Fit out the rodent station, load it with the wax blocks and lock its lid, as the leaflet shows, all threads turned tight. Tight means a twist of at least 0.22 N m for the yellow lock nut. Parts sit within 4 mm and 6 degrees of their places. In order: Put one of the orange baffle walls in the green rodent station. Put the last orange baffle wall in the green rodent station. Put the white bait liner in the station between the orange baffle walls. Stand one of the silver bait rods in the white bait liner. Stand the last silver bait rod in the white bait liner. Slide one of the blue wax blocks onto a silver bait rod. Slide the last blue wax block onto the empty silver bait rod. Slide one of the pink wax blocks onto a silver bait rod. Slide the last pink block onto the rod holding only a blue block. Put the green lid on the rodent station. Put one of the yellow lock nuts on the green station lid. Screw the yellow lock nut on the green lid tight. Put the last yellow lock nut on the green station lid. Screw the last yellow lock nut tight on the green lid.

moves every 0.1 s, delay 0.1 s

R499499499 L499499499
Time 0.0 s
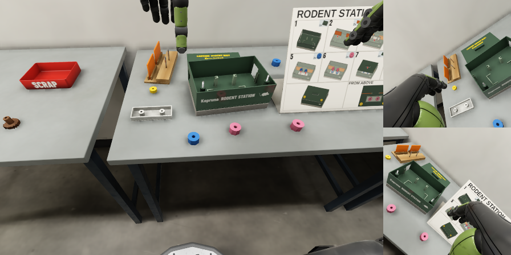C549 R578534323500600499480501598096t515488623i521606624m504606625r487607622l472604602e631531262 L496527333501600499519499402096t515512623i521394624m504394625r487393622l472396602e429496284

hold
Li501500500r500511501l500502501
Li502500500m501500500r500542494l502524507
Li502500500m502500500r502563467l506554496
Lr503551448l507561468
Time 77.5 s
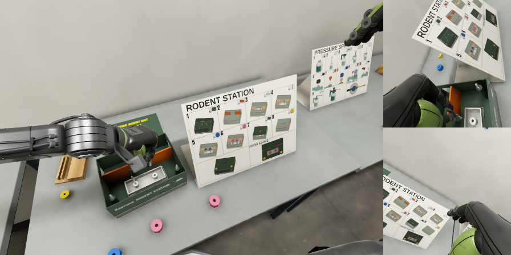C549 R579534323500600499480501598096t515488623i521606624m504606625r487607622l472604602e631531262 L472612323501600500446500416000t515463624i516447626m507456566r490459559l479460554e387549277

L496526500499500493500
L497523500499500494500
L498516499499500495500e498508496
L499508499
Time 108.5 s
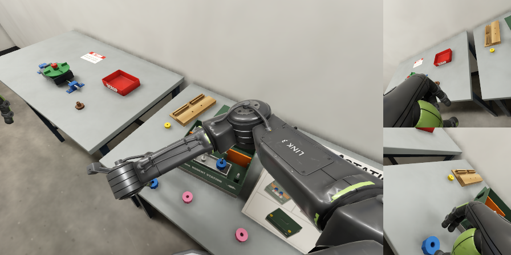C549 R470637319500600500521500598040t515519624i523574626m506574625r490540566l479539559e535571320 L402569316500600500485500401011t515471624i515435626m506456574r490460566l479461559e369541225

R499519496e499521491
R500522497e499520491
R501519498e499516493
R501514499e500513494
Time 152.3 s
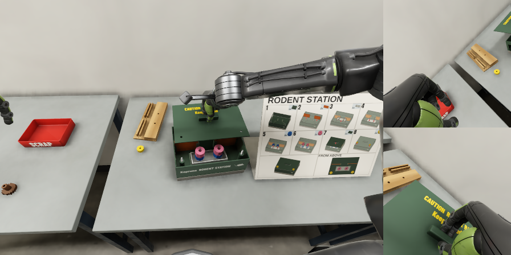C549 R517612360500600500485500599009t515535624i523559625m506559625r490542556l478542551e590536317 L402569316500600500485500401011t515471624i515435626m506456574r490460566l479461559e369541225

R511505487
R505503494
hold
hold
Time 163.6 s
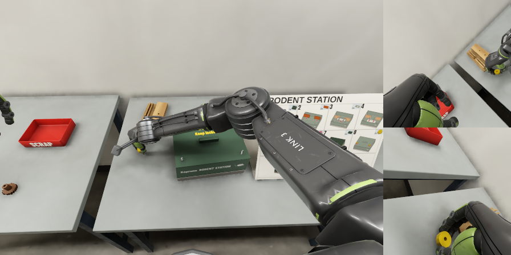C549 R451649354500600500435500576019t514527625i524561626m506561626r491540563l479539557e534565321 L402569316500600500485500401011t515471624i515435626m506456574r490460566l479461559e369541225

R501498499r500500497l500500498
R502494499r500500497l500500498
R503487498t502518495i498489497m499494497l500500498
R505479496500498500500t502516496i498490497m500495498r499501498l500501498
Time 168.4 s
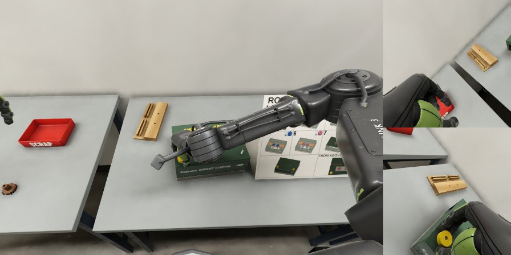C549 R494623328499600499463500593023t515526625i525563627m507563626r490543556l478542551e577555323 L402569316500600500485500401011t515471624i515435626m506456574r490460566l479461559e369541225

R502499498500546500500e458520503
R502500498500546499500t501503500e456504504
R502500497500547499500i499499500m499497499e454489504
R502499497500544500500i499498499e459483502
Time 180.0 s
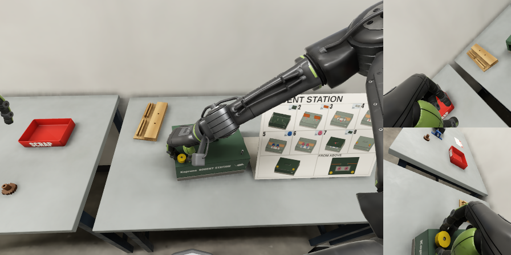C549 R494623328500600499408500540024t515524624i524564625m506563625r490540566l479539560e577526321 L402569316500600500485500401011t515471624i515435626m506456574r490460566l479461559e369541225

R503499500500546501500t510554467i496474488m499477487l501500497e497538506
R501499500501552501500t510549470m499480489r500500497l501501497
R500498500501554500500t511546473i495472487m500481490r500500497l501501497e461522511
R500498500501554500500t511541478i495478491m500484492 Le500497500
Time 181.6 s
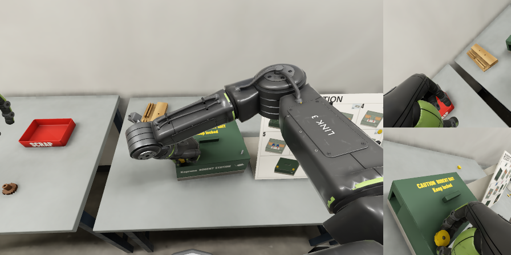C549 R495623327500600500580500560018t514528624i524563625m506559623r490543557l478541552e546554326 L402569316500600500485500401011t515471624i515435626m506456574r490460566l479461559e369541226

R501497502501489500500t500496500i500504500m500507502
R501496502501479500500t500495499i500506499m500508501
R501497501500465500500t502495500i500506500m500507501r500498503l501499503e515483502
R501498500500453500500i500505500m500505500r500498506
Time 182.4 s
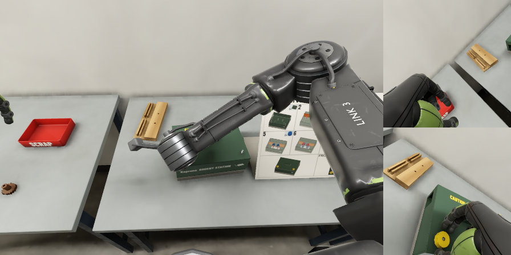C549 R495622328499600500504500600035t515521624i524571625m506571625r490540562l479539556e562542326 L402569316500600500485500401011t515471624i515435626m506456574r490460566l479461559e369541225

R499499500500447500500r500500502e539483490
R499500500500447500500r500500502l501500501
R500500500500448500500r500500502e516474491
R500501500500451500500
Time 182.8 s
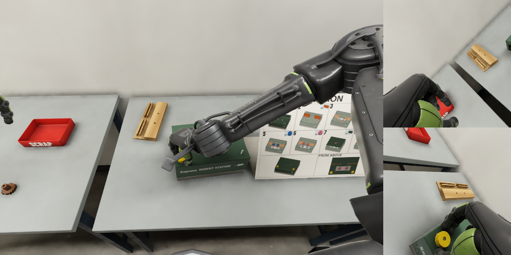C549 R494622328500600499431501573035t515522624i524571625m506572625r490540564l479539559e577535322 L402569316500600500485500401011t515471624i515435626m506456574r490460566l479461559e369541225

R499500501500466501500r500500501
R499499501500485501500
hold
hold
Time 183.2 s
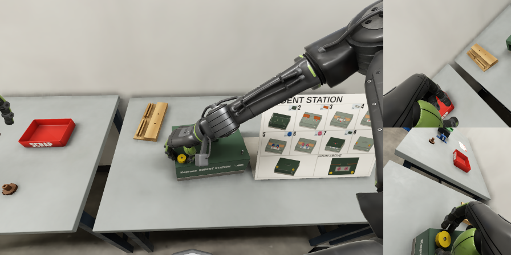C549 R494623328500600499405500531035t515522624i524571625m506572625r490540566l479539559e575524320 L402570316500600500485500401011t515471624i515435626m506456574r490460566l479461559e369541225

hold
hold
R501500500500501500500t500508500i500493500m500493500
R501500500500502500500t500506499i500498500m500498500
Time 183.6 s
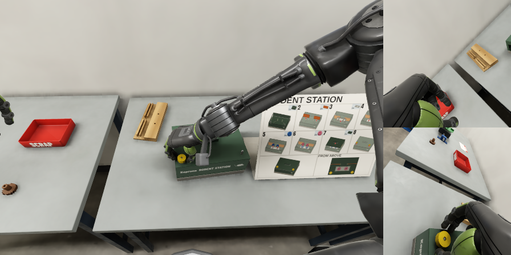C549 R494623328500600499405500531035t515522624i524571625m506572625r490540566l479539559e575524320 L402569316500600500485500401011t515471624i515435626m506456574r490460566l479461559e369541225

R501499500500504500500t502525493i499489497m499489496r500500498l500500498
R501499500500506500500t505543480i497481493m499482491r500500497
R500499500500511501500t508552467i497475489m499476487r500500497l501500497
R499498500500519501500t509549468i497475489m499483491r500500497
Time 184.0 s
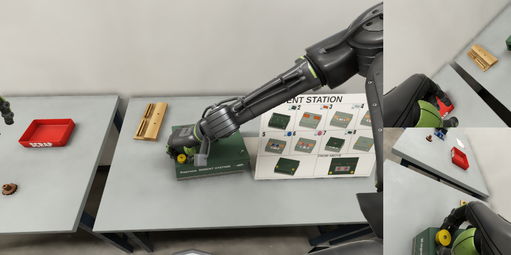C549 R494624328500600499407501536018t514530623i523565624m506561621r490540564l479539558e576526321 L402569316500600500485500401011t515471624i515435626m506456574r490460566l479461559e369541225

R499498498500534500500t513548468i495470487m500485494r500500497l501501498
R499498497500547500500t517542473i490470486m502491498r500500497l500500498e491533507
R499498498501553501500t520534481i488475490m502491498r500500497l500500498
R499498495500554501500t514525487i495479493m501489496l500500498e461521511
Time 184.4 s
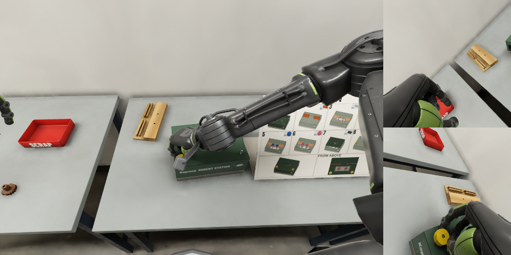C549 R494623329500600499433501574000t505547617i525561624m504553620r490540561l479540555e578538322 L401569316500600500485500401011t515471624i515435626m506456574r490460566l479461559e368541225

R501499491499554500500t508511495i496487496m499484493r500501497l500501498e453518510
R503498492500554500500t498467515i498509504m501511505r500500506l500500506e453519507
R504499492500553500500t499467514i499511503m503516506e455521503
R502500493500543500500t499469513i499510502m503516505
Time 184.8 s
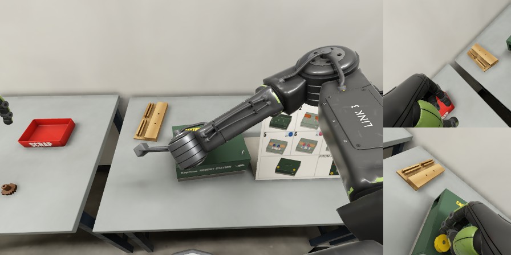C549 R495623329499600500506500600000t516562611i524556624m505552622r491540559l479540554e563546325 L402569316500600500485500401011t515471624i515435626m506456574r490460566l479461559e369541224

R501501494499523499500t499468512i499504501m502508502l500500502
Rt498464512i500499500m500499500r500500501
R499503492499500500500t497460511
R501499498500500500500t497456510m499497499
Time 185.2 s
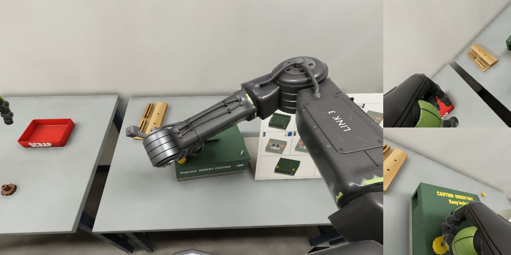C549 R496622329500600501545499589000t518554616i524564626m507565626r491540565l479539560e555550325 L402569316500600500485500401011t515471624i515435626m506456574r490460566l479461559e369541224

Rt496452508
Rt496452506
Rt496455505
hold
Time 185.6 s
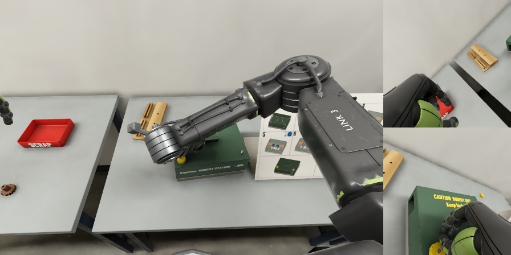C549 R497621331500600502546498589004t517544620i524563626m506562625r491540566l479539560e555550325 L402569315500600500485500401011t515471624i515435626m506456574r490460566l479461559e368541224

Rt497455504i500502499m500502500
Rt497447501i500510499m500511500
Ri500510500
R494503488t498448501
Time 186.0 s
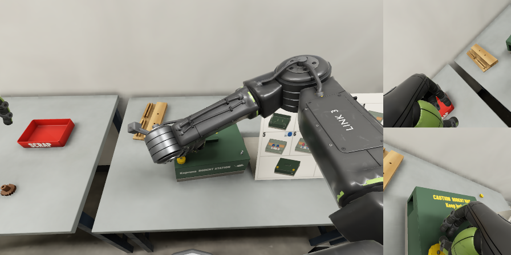C549 R497621331500600503546498589009t517542621i524566625m506566625r491540566l479539560e555549325 L402569315500600500485500401011t515471624i515435626m506456574r490460566l479461559e368541223

hold
R494503488t499452501
R494502488t498455500
R495499489t501458499
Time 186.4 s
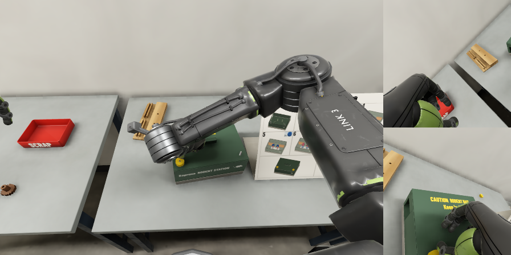C549 R497621331500600502546498589027t516531623i524573626m506573625r491540566l479539560e555549325 L402569315500600500485500401011t515471624i515435626m506456574r490460566l479461559e368541223

R495495490t504462498
R496490492498499501500t505467498
R497488493497499501500t502475498
R499490497t496503500
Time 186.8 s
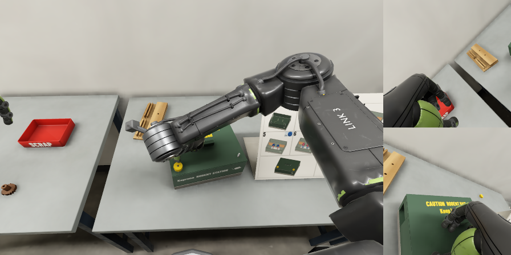C549 R496618329499600500545500589054t520504625i524573626m506573625r491540566l479539560e556548326 L402569316500600500485500401011t515471624i515435626m506456574r490460566l479461559e369541224

Rt495522501
Rt496524501
hold
hold
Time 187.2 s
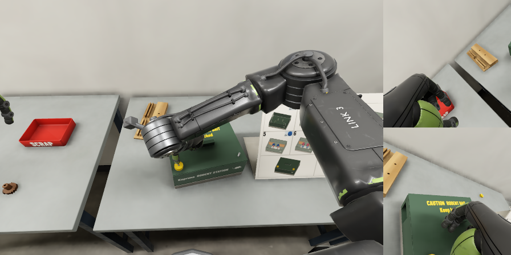C549 R496616330499600499545501590045t515513625i524573626m506573625r491540566l479539560e557547326 L402569316500600500485500401011t515471624i515435626m506456574r490460566l479461559e369541225

Rt500503500
R500499497
R499500492e491492499
R497500487e485488499
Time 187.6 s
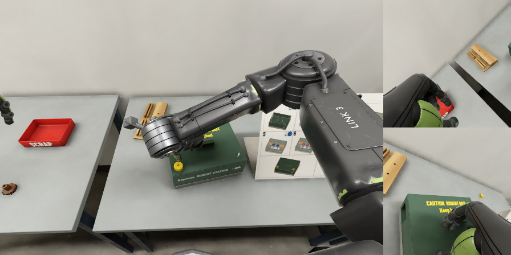C549 R496616329499600499545501589038t515520625i524573626m506573625r491540566l479539560e556547326 L402569316500600500485500401011t515471624i515435626m506456574r490460566l479461559e369541225

R496500484501501500500e483492499
R496501483e485501499
R496500485501501500500
R497503488
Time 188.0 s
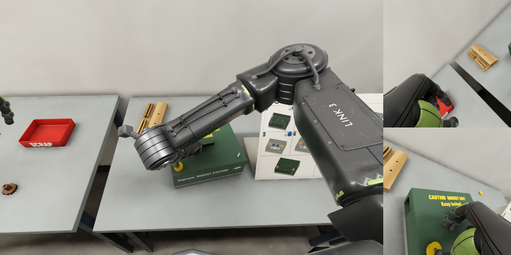C549 R494617323500600500545500589038t515520625i524573626m506573625r491540566l479539560e551545326 L402569316500600500485500401011t515471624i515435626m506456574r490460566l479461559e369541225

R499507493
R501511497
R501513499
R501512499
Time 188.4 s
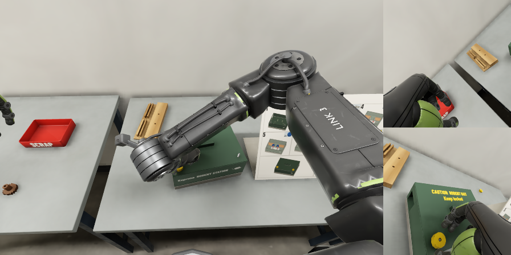C549 R493620320500600500546500589038t515520625i524573626m506573625r491540566l479539560e548548326 L402570316500600500485500401011t515471624i515435626m506456574r490460566l479461559e369541225

hold
hold
hold
R501499501500499500500t500502500i500499500m500498500
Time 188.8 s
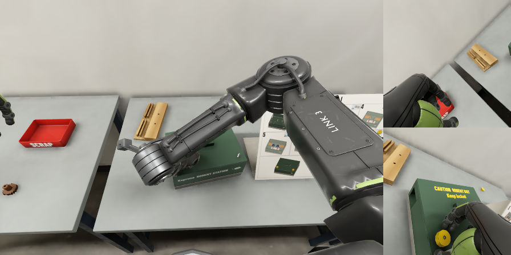C549 R493624320500600500546500589038t515520625i524573626m506573625r491540566l479539560e547550326 L402570316500600500485500401011t515471624i515435626m506456574r490460566l479461559e369541225

R501499502500497500500
R501498501500488500500
R501496500500477500500
R501496500500462500500e525481501
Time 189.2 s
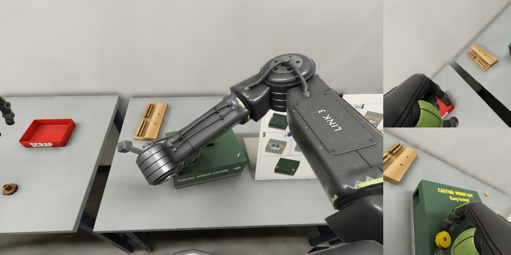C549 R493623321500600500534500594035t515522625i524572626m506572625r491540566l479539560e549549326 L402570316500600500485500401011t515471624i515435626m506456574r490460566l479461559e369541225

R501498501500450500500e536477499
R501499500500445499500e544477497
R500499500500444500500e544478493
R500499500500443500500
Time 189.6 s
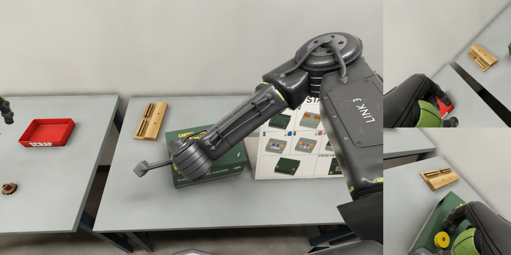C549 R492622321500600500464500593035t515522625i524572626m506571625r491540566l479539560e563540326 L402569316500600500485500401011t515471624i515435626m506456574r490460566l479461559e369541225

R500499500500444500500e530474489
R499500500500446500500
R499501499499448500500e492465493
R500499500500465501500
